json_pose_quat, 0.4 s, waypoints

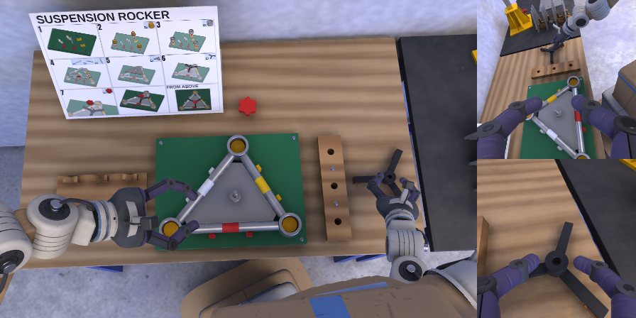R 234 -436 63, 60 -48 -64, -63 -78 0, 38, tips 0 -28 146, 0 27 146. L 316 32 383, -15 -76 -63, -89 39 -26, 32, tips 0 25 146, 0 -24 147. Base. Camera 157 18 1159, 25 -12 -96, -44 -90 0
{"right": {"position": [0.234, -0.436, 0.063], "rotation": [0.141, 0.854, -0.301, 0.400], "gripper": 0.038, "thumb": [0.000, -0.028, 0.146], "index": [0.000, 0.027, 0.146]}, "left": {"position": [0.316, 0.032, 0.383], "rotation": [0.279, 0.449, -0.784, 0.324], "gripper": 0.032, "thumb": [0.000, 0.025, 0.146], "index": [0.000, -0.024, 0.147]}, "base": [0.000, 0.000, 0.000]}

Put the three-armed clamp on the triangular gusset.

{"right": {"position": [0.241, -0.442, 0.037], "rotation": [0.140, 0.854, -0.302, 0.399], "gripper": 0.040, "thumb": [0.000, -0.029, 0.146], "index": [0.000, 0.028, 0.146]}}
